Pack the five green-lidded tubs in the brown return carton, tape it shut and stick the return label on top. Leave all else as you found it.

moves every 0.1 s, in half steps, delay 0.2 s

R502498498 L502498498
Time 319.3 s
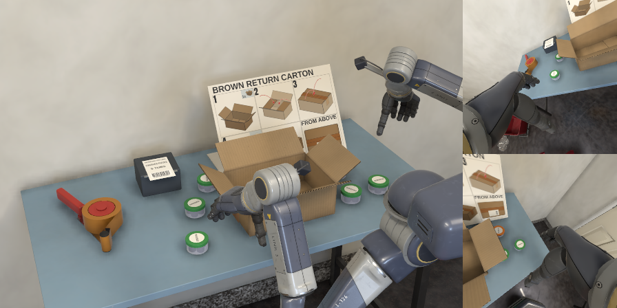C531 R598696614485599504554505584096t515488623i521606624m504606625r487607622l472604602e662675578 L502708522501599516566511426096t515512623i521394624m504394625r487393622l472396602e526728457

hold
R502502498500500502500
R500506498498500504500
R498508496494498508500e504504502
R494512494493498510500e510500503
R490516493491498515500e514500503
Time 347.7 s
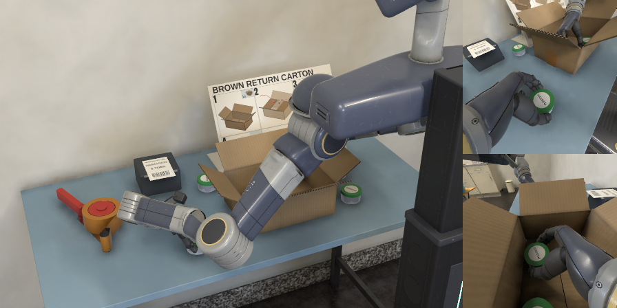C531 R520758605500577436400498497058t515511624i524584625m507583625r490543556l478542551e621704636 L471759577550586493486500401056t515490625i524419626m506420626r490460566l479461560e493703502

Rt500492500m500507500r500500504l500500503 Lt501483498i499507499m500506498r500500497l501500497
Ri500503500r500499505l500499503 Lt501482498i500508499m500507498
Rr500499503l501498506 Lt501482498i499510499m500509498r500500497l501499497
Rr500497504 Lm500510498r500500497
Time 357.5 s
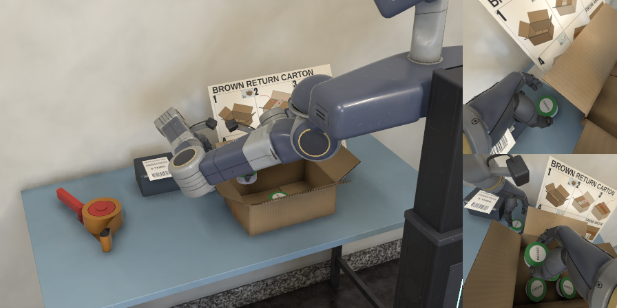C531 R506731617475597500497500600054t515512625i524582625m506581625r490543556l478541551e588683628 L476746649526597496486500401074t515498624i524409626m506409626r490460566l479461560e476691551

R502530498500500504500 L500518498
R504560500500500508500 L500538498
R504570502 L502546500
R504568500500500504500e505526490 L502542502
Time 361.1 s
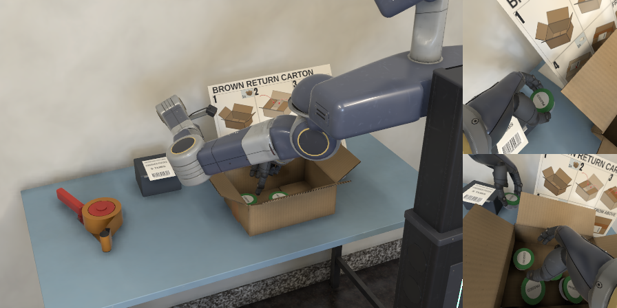C531 R517739620462592495492502600074t515502625i524592625m506591625r490541565l478540559e608691638 L470736655520598495505494400054t515487624i524419625m506418625r491459557l479460552e473679555

R573458556499490522500e630498535 L539408478506474502500e484452463
R571460562499492522500e637496521 L562424467508476500500r500498499l500499499
R570462566497492522500e643492506 L578446460508476498500
R572466566497490522500e644490490 L590470455506478498500
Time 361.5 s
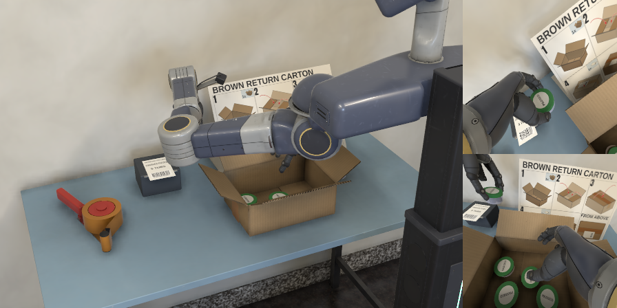C531 R531730631449586492486501599074t515502625i524592625m506591625r490541566l478539560e629691646 L474717654518598500523496403054t515487624i524419625m506418625r490458556l479459551e469670550

R574468566499492524500e643488476 L598488453504480496500
R577468562501494526500e636486461 L598508453504480494500
R581470558503494526500 L598524457502480494500
R585480554503496524500 L596534463500480494500
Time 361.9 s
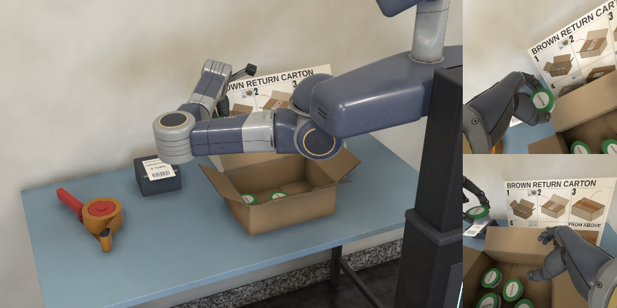C531 R548721647434574487479498598074t515502625i524592625m506591625r490541566l478539560e668688642 L495709644518598509541501409054t515487624i524419625m507418625r490457555l478458550e468664540

R583490546503500522500e598492429 L596540467500482494500
R553496525503502514500e556496453 L597546471500484494500
R518498507 L595548475500484494500
L595546481500484496500
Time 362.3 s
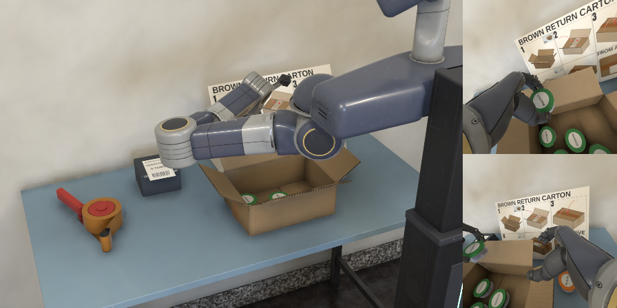C531 R563717657423563487478492597074t515502625i524592625m506591625r490541566l478539560e687687630 L514716637520597513552500415054t515487624i524419625m507418625r490457555l478458550e469669545

L597542483500486500500
L603536484500486502500e552548603
L599530487500488502500e561540601
L560518491
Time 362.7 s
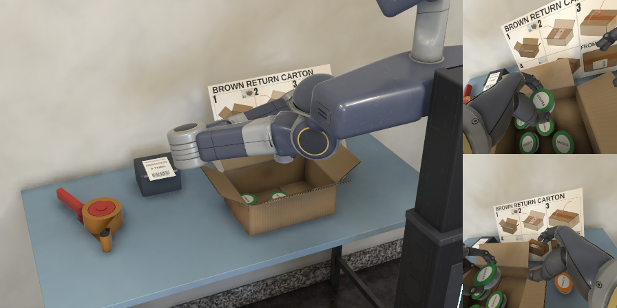C531 R565717658422562488478491597074t515502625i524592625m506591625r490541566l478539560e689687628 L535726633521597516562499421054t515487624i524419625m507418625r490457555l478458550e475680561

L520506495500498500500
hold
hold
hold
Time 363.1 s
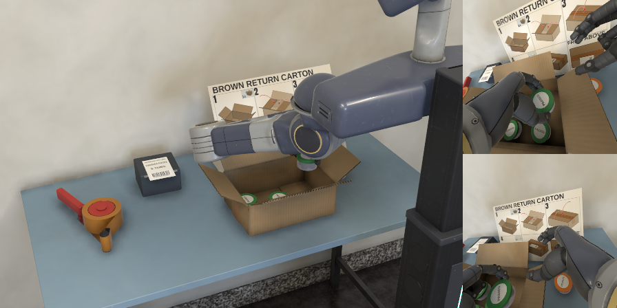C531 R566717658422561488478491597074t515502625i524592625m506591625r490541566l478539560e689687628 L549731631519597517566500425054t515487624i524419625m507418625r490457555l478458550e484686575

hold
L498500500
hold
hold
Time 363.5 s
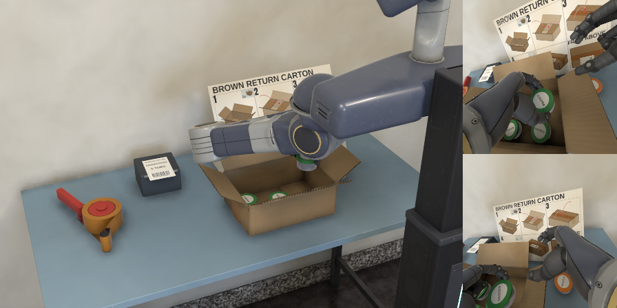C531 R565717658422561488478491597074t515502625i524592625m506591625r490541566l478539560e689687628 L549731631519597517566500425054t515487624i524419625m507418625r490457555l478458550e484686575

hold
L502528498502500500500t502482497i498508499
L504560498504500500500e503524488
L502570498e503524486
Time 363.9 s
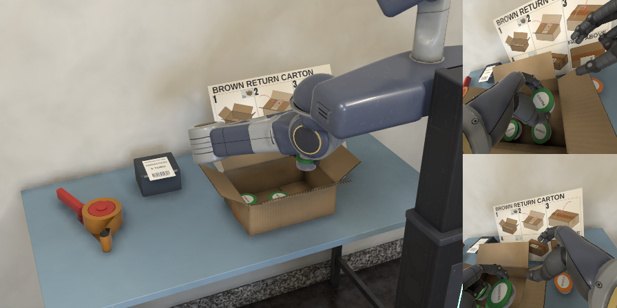C531 R565717658422561488478491597074t515502625i524592625m506591625r490541566l478539560e689687628 L548731631519597517566500425054t515487624i524419625m507418625r490457555l478458550e483686575

L500568498502500500500e505524488
L500568496e507526488
L500564496e507524490
L500546498e506516494
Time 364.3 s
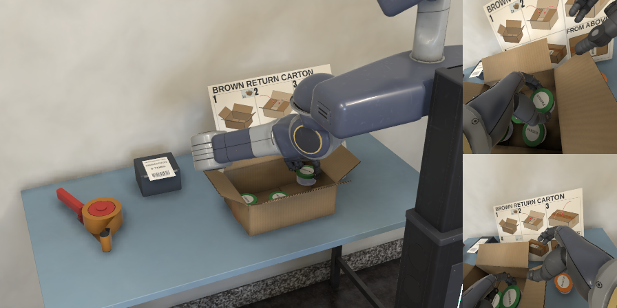C531 R566717658422562488478491597074t515502625i524592625m506591625r490541566l478539560e689687628 L549745632519596519566501425054t516487624i523418625m506418625r490457555l478458550e485692572

L500526498e504510496
L500510498e502504500
Le500500502
Lt500482498
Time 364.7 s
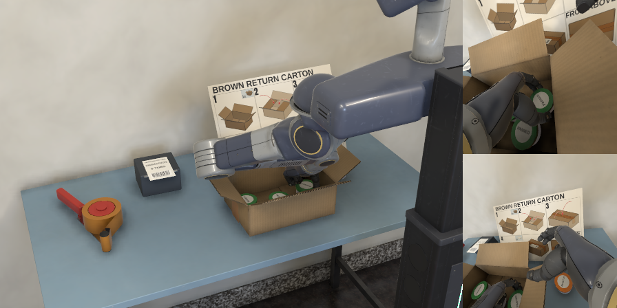C531 R566717658422561488478491597074t515502625i524592625m506591625r490541566l478539560e689687628 L549756632519596519566501425054t516487624i523418625m506418625r490457555l478458550e486696571

hold
Rt500496500i500505500m500505500 Lt500487499i500507500m500507499
Rt500491500i500509500m500510500 Lt500495500i500502500m500502500
Lt501500500i500499500m500499500
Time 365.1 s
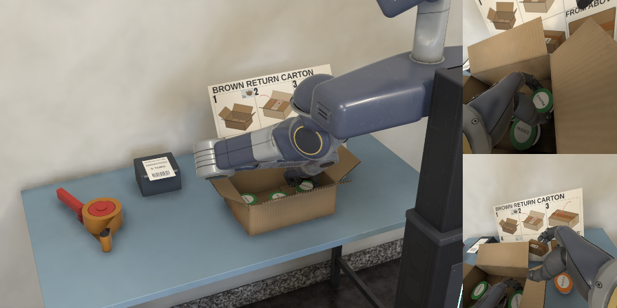C531 R566717658422561488478491597075t515502625i524592625m506591625r490541566l478539560e689687628 L549756632519596519566501425054t516487624i523419625m506418625r490457555l478458550e486696571

Lt501502500i500497500m500498500
Lt500503500i500496500m500497500
Lt500504500i500496500m500496500
Lt499511500i500489500m500489500r500502504l500501503
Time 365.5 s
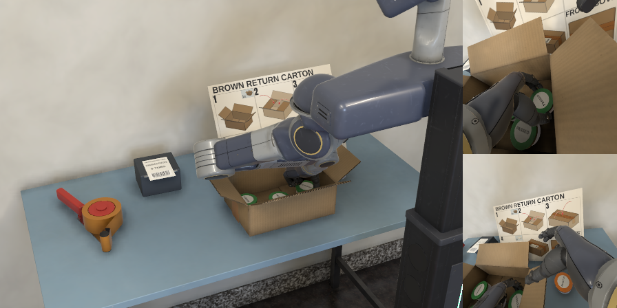C531 R566717658422561488478491597093t515493625i524601625m506601625r490541566l478539560e689687628 L549756632519596519566501425059t516490624i524416625m506416625r490457555l478458550e486696571

Lt499516500i500487500m500485500
Li500489500r500502507l501502506
Li500494500r500501504l500501503
hold
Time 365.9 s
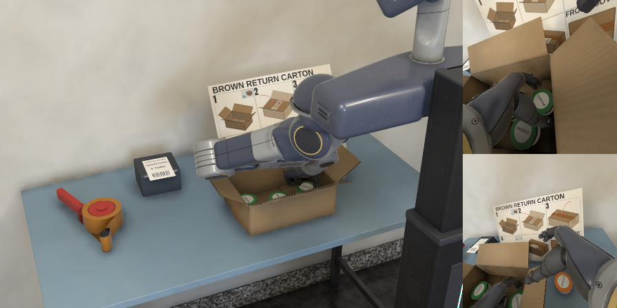C531 R566717658422561488478491597093t515493625i524601625m506601625r490541566l478539560e689687628 L549756632519596519566501425086t515504625i524403625m506402625r490459559l478459553e486696571

Lr500500502l500500502
hold
R500498498 Lr500500502
R502498496502498500500 L500492498r500500502l501500502
R517496481508488494500 L494458494498500502500
R532492466515480487500 L485422487494504504500e480460503
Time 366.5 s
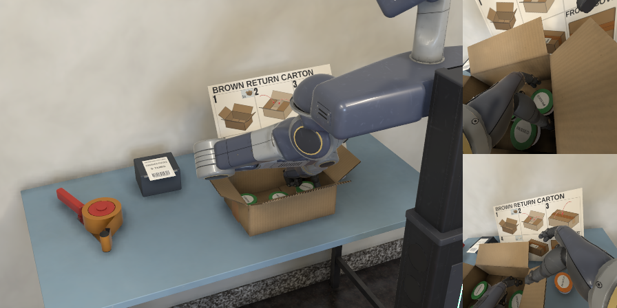C531 R566717658422561488478491597093t515493625i524601625m506601625r490541566l478539560e689687628 L549756632519596519566501425093t515507624i524399625m506399625r490459564l478460558e486696571

R534492462519476485500 L471414478488510507500e468440496
R530496466521474485500 L456424468483514511500e461432484
R522500471523474487500 L444436469479518511500e458426470
R519500473523474489500 L438446473477522511500
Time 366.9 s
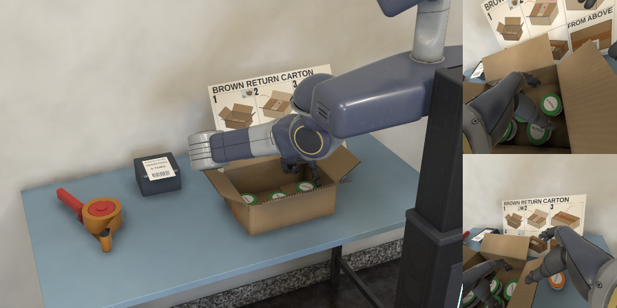C531 R571716653429569485465484592093t515493625i524601625m506601625r490541566l478539560e694676627 L545743629517598514564500423093t515507624i524399625m506399625r490459566l479461559e482688570

R515502475523476489500 L437454479476526509500
R511504479523476489500 L437460483478528505500
R507504480524476491500 L435466487480530503500
R505504480526476491500 L435472491482532503500e481448441
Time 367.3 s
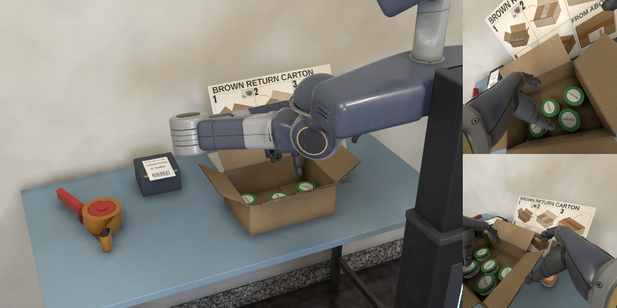C531 R576717647439578486446472580093t515493625i524601625m506601625r490541566l478539560e697665626 L532731622509599495550491414093t515507624i524399626m506399625r490459566l479461559e473672562

R503506480526476491500 L436476493486532501500
R501506480526476493500 L438478495492534498500
R499506480526478493500 L442482497496536496500
R499506480526478491500 L444484495498536494500
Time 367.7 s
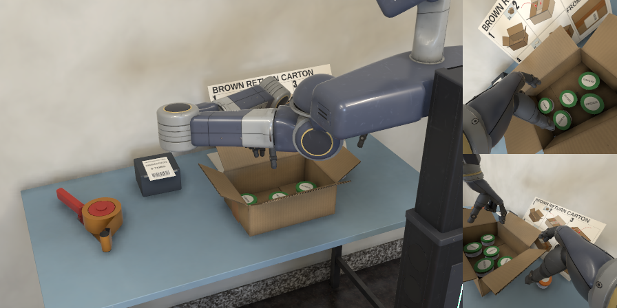C531 R578718643447584491430463562093t515493625i524601625m506601625r490541566l478539560e697660627 L517724620505598480529479407093t515507624i524399626m506399625r490459566l479461559e468661548

R499508478528478491500 L448486495500534494500
R497508478528480491500 L452490497502534494500e500508460
R497508480528480491500 L454490496506536494500e502512464
R499510480527480489500 L456492496508534494500
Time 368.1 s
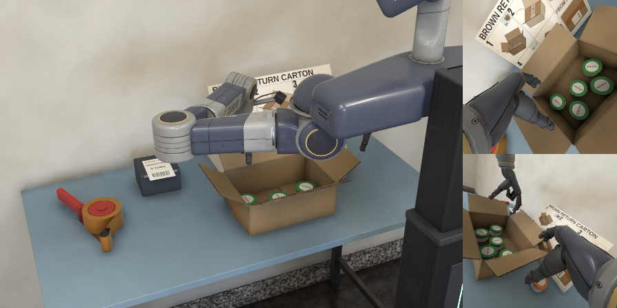C531 R577720639454589500419458540093t515493625i524601625m506601625r490541566l478539560e696659628 L505720619503597476503476403093t515507624i524399626m506399625r490459566l479461559e468661535

R499512476527480489500 L460494494510534491500
R499514474527480489500 L462492494510534491500
R498514470527480489500 L464494494512534491500
R496516466527480489500 L468496492512532491500
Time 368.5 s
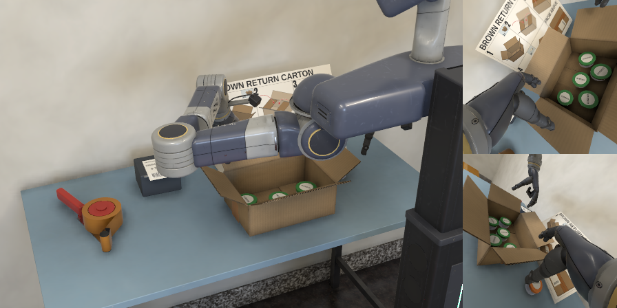C531 R577723635460591513411458518093t515493625i524601625m506601625r490541566l478539560e693657632 L495719619503598481476482405093t515507624i524399626m506399625r490459566l479461559e469665528

R494516460527480487500 L469496490512532491500e506528492
R496516458525482487500e454490537 L472496492514532491500e504522500
R499510472514490493500e467494522 L472500492515532489500
R499502490e490496509 L475502489517530489500
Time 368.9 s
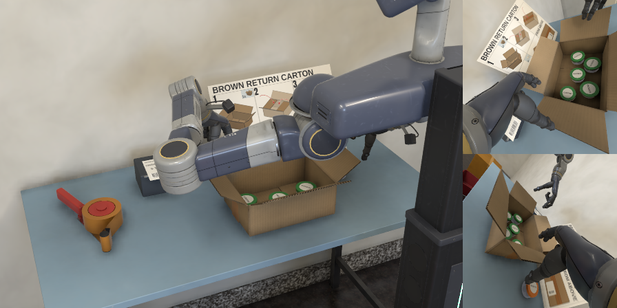C531 R576726629466590526406466496093t515493625i524601625m506601625r490541566l478539560e687656637 L487718617506599489452493413093t515507624i524399626m506399625r490459566l479461559e470673525

R502498498500500500500e500500500 L481506489517528489500
L485510489517528489500
R502500498 L493518488519528489500
L497526488521526489500
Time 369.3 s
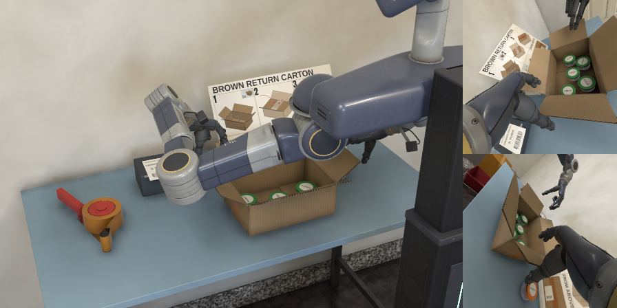C531 R576728625467589531405469489093t515493625i524601625m506601625r490541566l478539560e683656640 L481718616513599500433509426093t515507624i524399626m506399625r490459566l479461559e471679525

L507538488521524489500e516538501
L515544487522522491500e518538499
L512528491514514495500
L506508496
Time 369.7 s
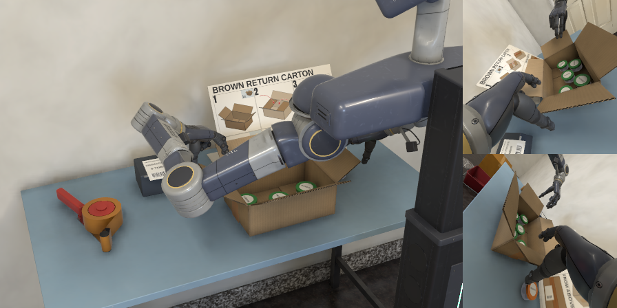C531 R576728625467589530405469489093t515493625i524601625m506601625r490541566l478539560e683656640 L481724614523597512421526444093t515507624i524399626m506399625r490459566l479461559e474688526

L502498498500500500500
hold
L502498500
hold
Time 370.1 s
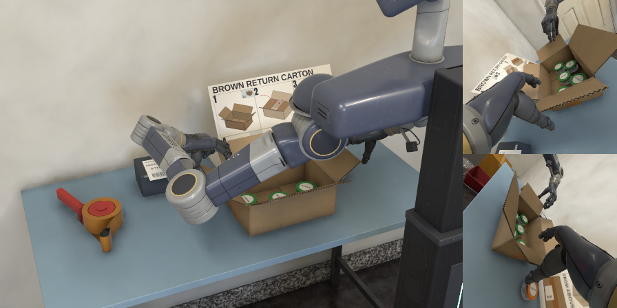C531 R576728625467589530405469489093t515493625i524601625m506601625r490541566l478539560e683656640 L483728613526595516419531450093t515507624i524399626m506399625r490459566l479461559e476691525

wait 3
R477488491
R455476482
R447466479
R447462479t500501500e414462535 L504498500
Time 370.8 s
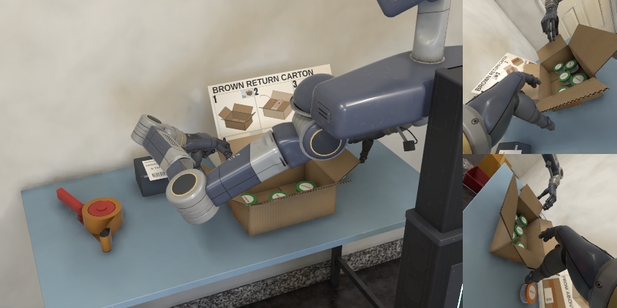C531 R572726624467589530406469489093t515493625i524601625m506601625r490541566l478539560e680656642 L483728613526595516419531450093t515507624i524399626m506399625r490459566l479461559e476691525

R445466477 L526490507
R443474475t500502500 L549480515498502504500
R440486473 L559472519496504506500t501497501
R439500475t501505501e409512517 L563468521496506506500t502493502e489480515
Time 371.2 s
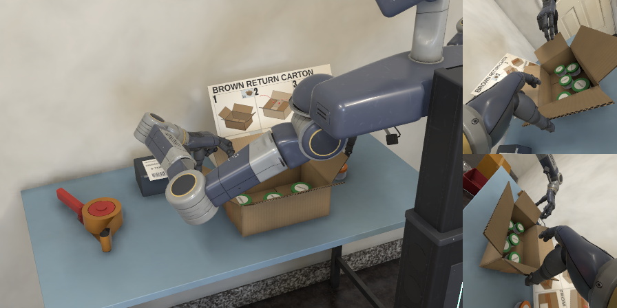C531 R560719619468590530405469489096t514490623i524601625m506601625r490541566l478539560e661649649 L486727614526595516419530450096t514512623i524399626m506399625r490459566l479461559e476691525

R441516477t501504501e412526511 L565470523496506508500t503492502
R445528477t501504501 L567476522496506508500t502492502
R455542478 L569486522496506508500t501493501
R463552484t502504501 L569494522496506508500
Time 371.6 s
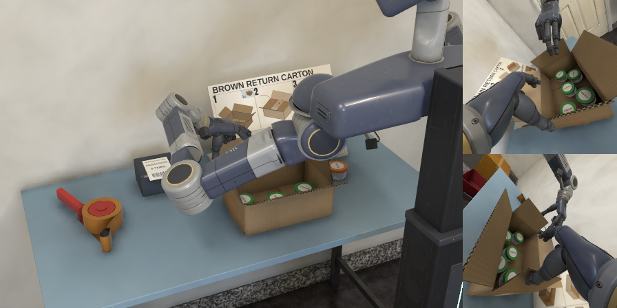C531 R546720614468590530405470489094t514492624i524601625m506601625r490541566l478539560e641651653 L498720619520597511415523453094t515508624i524399626m506399625r490459566l479461559e474687528

R475562489t503503501e468562496 L567506520497506510500t501496501e494488538
R488564493t504502501 L565516519495506510500e494488540
R498542496500498502500t504500501 L561528519495506510500e498496542
Rt505499500 L555538517497506510500e502500542
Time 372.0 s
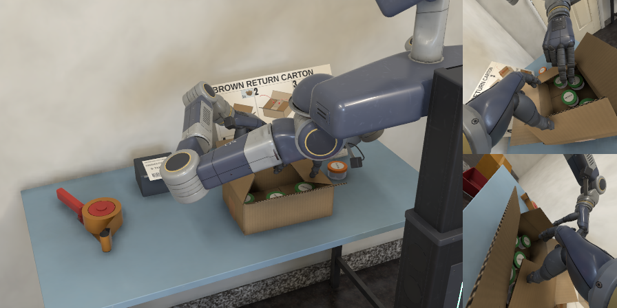C531 R538732611468590531405470489089t513496625i524601625m506601625r490541566l478539560e630663653 L512721624513599507411515456092t515507624i524399626m506399625r490459566l479461559e472685536

L547546514497506510500
Rt505499500 L539554510497506510500
Rt505499500 L530562506496506508500
L522562503496506508500t501494502
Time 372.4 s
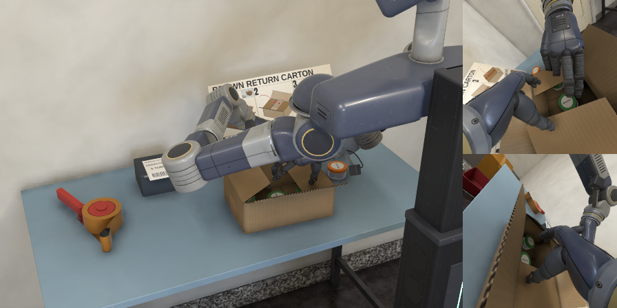C531 R538735611467589530405469488091t514495624i524601625m506601625r490541566l478539560e629667652 L523730628505600502408505460094t515508624i524399626m506399625r490459566l479461559e472684545

Rt505499500 L512538501
L504512498
L500502498500500500500t500494501
Rt504499500 L502500498t500497501m500501500
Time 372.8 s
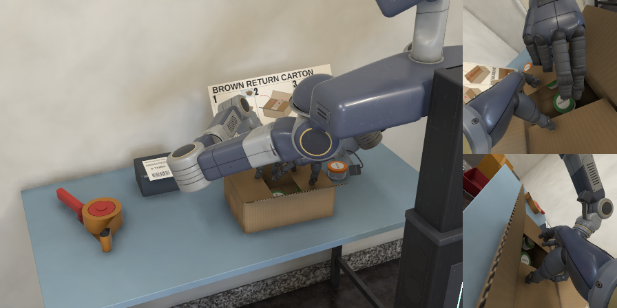C531 R538735611467589530406469488092t516494625i524601625m506601625r490541566l478539560e629667652 L526740628500600500407500463092t516507625i524399626m506399625r490459566l479461559e474688550

Lt500495501i500503501m500504500r500500499l500500499
R508498502500502500500t503498500 Lt500490502i500506501m500506500r500500497l500500497
R529480514 Lt500502499i500500499m500499500r500501501l500500501
R554462527498504502500 Li500497499l500500501
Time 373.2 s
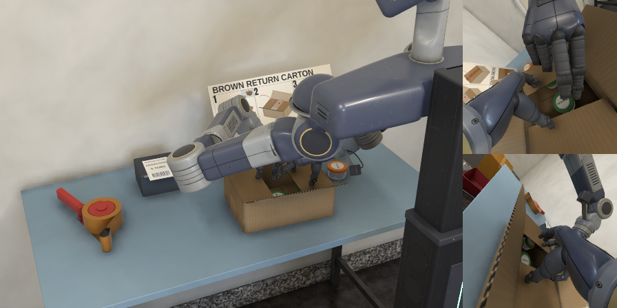C531 R538735611467589530406469488091t516494625i524601625m506601625r490541566l478539560e629667652 L526740628500600500407500463088t515505625i524401626m506402625r490459565l479460559e474688550

R576460536498508504500t498500500e600464505 Lt499506498m500495500r500500502
R588470537498510504500t496501500e614472494 Lt499505498
R587476523496512506500e615488484 Lt500504499m500496500
R554486505496510504500 Lt500504499e498494502
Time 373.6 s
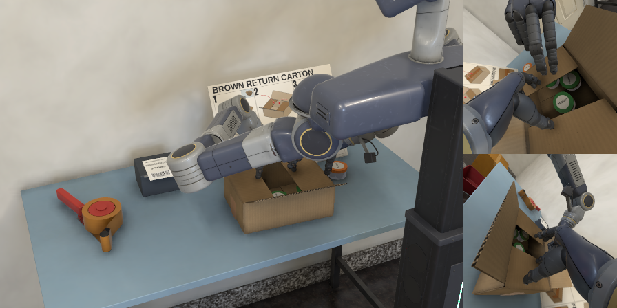C531 R553728618467589531406467494093t517493625i524601625m506601625r490541566l478539560e650661653 L526740628500600500407500463092t515506624i524399625m506400625r490460566l478461559e474688550

R516494499 Lt500503500
hold
Lt500501500
Lt500501500
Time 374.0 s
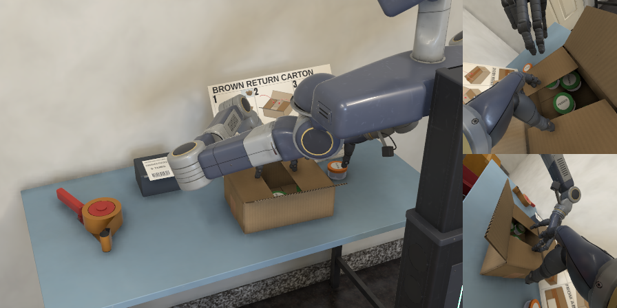C531 R560726619467589531406465499092t515493625i524601625m506601625r490541566l478539560e659660651 L526740628500600500407500463095t515509624i524399625m506398625r490460566l478461559e474687550

Lt500501500
L502498498t500500499m500500501
Lt501500500
Lt500499500
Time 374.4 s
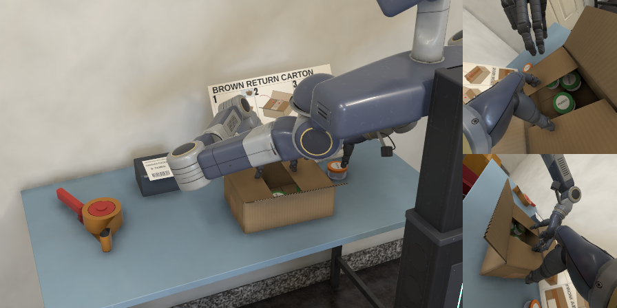C531 R560726619467589531406466499092t515493625i524601625m506601625r490541566l478539560e658660651 L526740628500600500407500463095t515508624i524399625m506398625r490460566l478461559e474687550

Lm500501500
hold
R510496505500502500500 Lt501498500
R540488528496508502500 Lt501498501
R560482539494514506500
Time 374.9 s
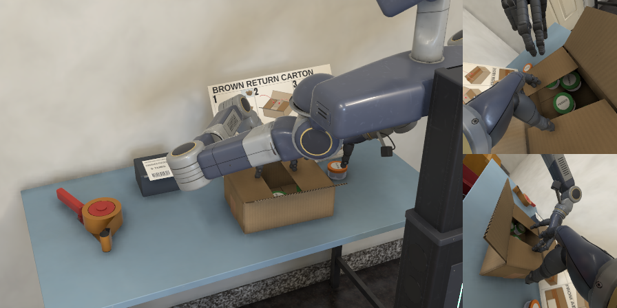C531 R560726619467589531406466499092t515493625i524601625m506601625r490541566l478539560e659660651 L526739628500600500407500463095t515509624i524399625m506399626r490460566l478461559e474687550

R557478513493520510500e582506466 Lt501498501
R539480474491522511500e543538478
R511486435491522511500e486592499 Lt501497501m501501500
R489494412493522510500e429636514
